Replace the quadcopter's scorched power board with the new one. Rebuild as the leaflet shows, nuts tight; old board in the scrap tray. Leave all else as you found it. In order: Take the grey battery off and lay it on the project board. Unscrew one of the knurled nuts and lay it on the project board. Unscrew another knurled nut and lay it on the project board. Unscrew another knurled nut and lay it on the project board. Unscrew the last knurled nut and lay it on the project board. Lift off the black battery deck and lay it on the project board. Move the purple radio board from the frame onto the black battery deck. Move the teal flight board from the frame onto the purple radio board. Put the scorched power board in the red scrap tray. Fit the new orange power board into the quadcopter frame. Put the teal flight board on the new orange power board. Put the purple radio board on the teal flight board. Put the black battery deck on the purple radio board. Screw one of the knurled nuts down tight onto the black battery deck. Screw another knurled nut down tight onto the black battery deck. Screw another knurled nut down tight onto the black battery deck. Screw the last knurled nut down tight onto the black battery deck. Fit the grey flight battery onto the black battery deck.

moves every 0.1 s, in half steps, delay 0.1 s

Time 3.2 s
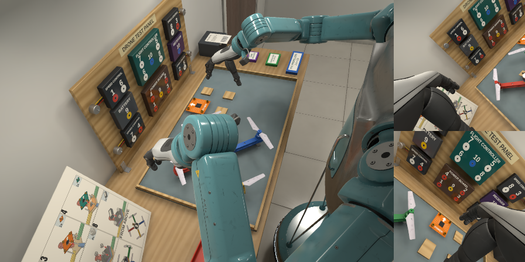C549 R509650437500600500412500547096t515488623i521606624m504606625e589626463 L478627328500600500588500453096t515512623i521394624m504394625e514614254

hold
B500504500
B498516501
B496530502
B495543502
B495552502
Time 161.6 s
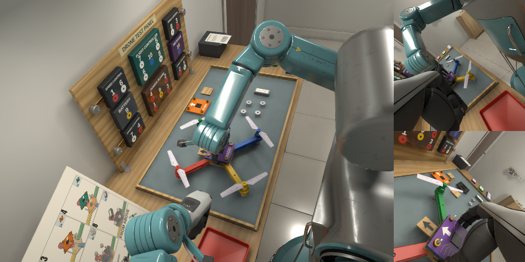C549 R502676379500600502532498595078t515499625i521592625m504592625e537597401 L490649307500600500462500408000t521456580i517453624m506457574e490607216

Rm500498500
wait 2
R500494500
R500488500
R500484500
R500484500
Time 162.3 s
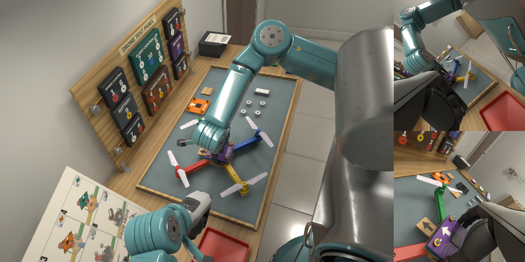C549 R502674379500600502532498595077t515500625i521592626m504592625e538596401 L490649307500600500462500408000t521456580i517453624m506457574e490607216

R500484500
R500482500
R500474500
R500470500e509478495
R500478500
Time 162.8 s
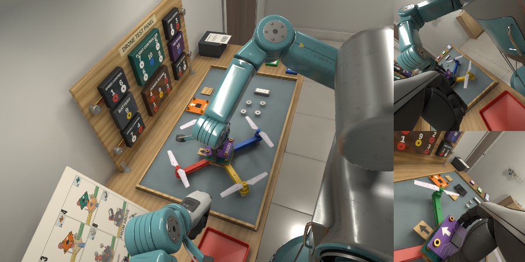C549 R502669379500600502532498595077t515500625i521591626m504592625e539592401 L490649307500600500462500408000t521456580i517453624m506457574e490607216

hold
R500500500
hold
R502500504
R504500529
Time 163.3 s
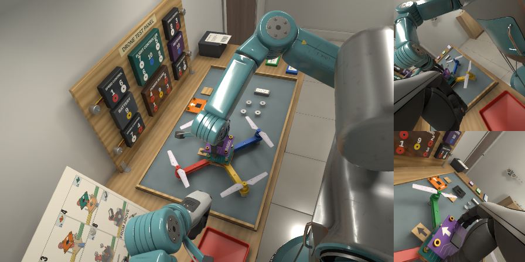C549 R502667379500600502532498595077t515500625i521591626m504592625e540591400 L490649307500600500462500408000t521456580i517453624m506457574e490607216

R510498560
R514498592500502500500
R517498613502504501500
R520498623e559494570
R521498624502502501500e561496564
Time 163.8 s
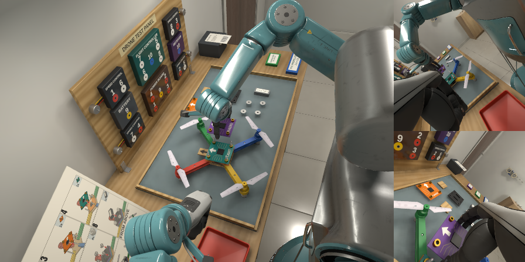C549 R506667404500600502534498594077t515500625i521591626m504592625e551590417 L490649307500600500462500408000t521456580i517453624m506457574e490607215

R521496624e564500561
R521498624500502500500e563506555
R521498624502504501500e557506545
R518500622e555522546
R518498622502502501500e552530544
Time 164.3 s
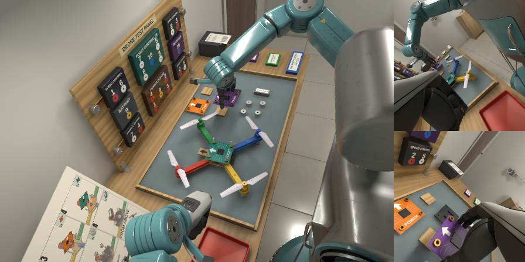C549 R511666438499600502536498593077t515500625i521591626m504592625e568593431 L490649307500600500462500408000t521456580i517453624m506457574e490607215

R521510619502502501500e548542543
R514542598502502501500e531558534
R510572569e515566526
R506582536e498558514
R501570511
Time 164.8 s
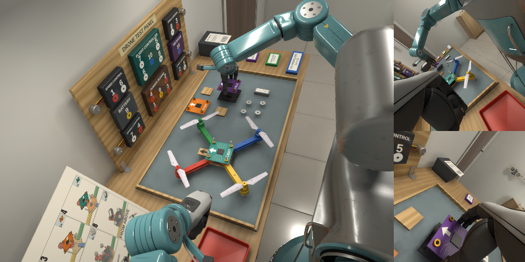C549 R515677460499600502538498593077t515500625i521591626m504592625e575604439 L490649307500600500462500408000t521456580i517453624m506457574e490607215

R498546499
R500528497t501504500i499497500
Rt500501500i500499500m500499500
Rt500499500i500501500m500501500
R498500499t500499500i500502500m500502500
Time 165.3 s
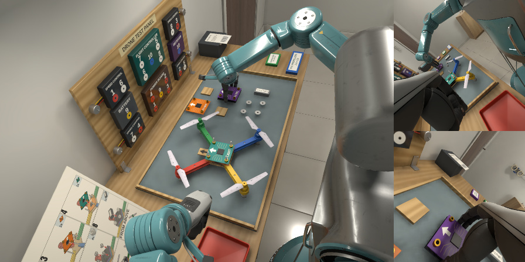C549 R515686461499600503537498593078t516499625i521591626m504592625e574611440 L490649307500600500462500408000t521456580i517453624m506457574e490607215

Rt500498500i500502500m500503500
Rt500498500i500503500m500503500
Rt500496500i500505500m500505500
Rt500498500i500505500m500505500
Rt500498500i500504500m500504500
hold
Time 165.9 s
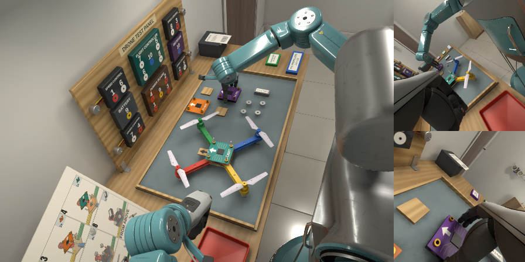C549 R515686461498600503537498593089t515495625i521598626m504598625e574611440 L490649307500600500462500408000t521456580i517453624m506457574e490607216

hold
hold
R500472500
R500442500
R499422494
R497420485e508458494
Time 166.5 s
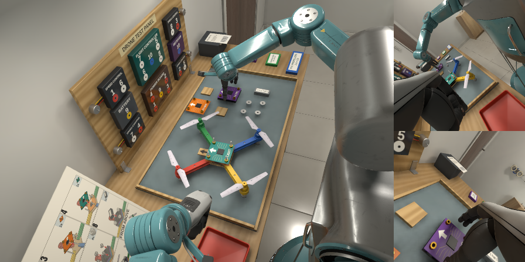C549 R515678460498600503537498593091t515494625i521600626m504599625e576606440 L490649307500600500462500408000t521456580i517453624m506457574e490607216

R491436451
R487458416
R482482394501498498500
R480496384500498497500e451486472
R481502380500498497500e443488465
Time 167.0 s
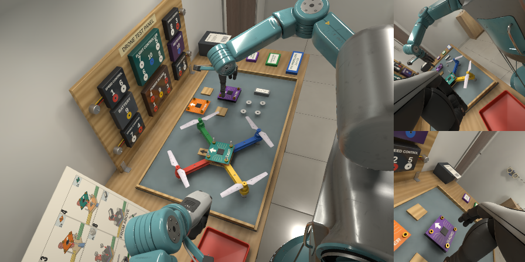C549 R512666441499600503537497593091t515494625i521600626m504599625e569600435 L490649307500600500462500408000t521456580i517453624m506457574e490607216

R481502380498498499500e440490460
R481504380498498499500e437484450
R479504381498498499500e433474436
R479502381498498499500e434468424
R479502381498498499500e436478423
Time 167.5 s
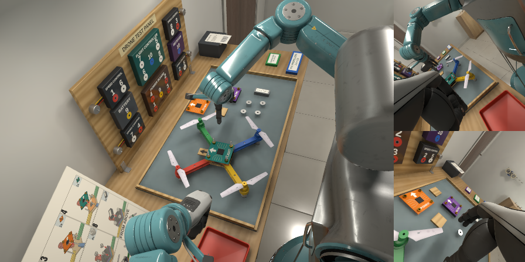C549 R507666412499600503535497594091t515494625i521600626m504599625e555596424 L490649307500600500462500408000t521456580i517453624m506457574e490607216

R481500382498498499500e440494422
R483506389e448506428
R485504415498498499500
R491500443
R496500473
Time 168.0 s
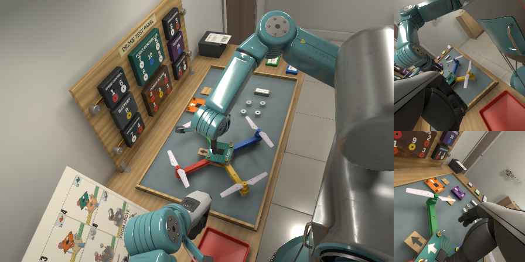C549 R502667381501600503533497594091t515494625i521600626m504599625e539594402 L490649306500600500462500408000t521456580i517453624m506457574e490607216

hold
R500500500
R500500500
R500504500
R500526500
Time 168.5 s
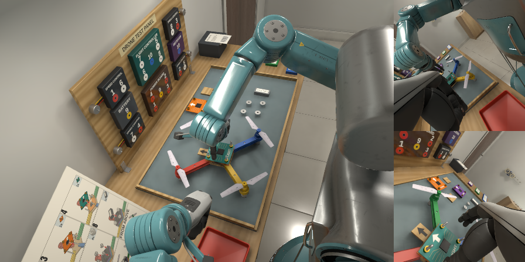C549 R502667379501600503533497594091t515494625i521600626m504599625e539594401 L490649307500600500462500408000t521456580i517453624m506457574e490607216

R502550501499498502500
R502554501
R500544500
R501524498
R500508500
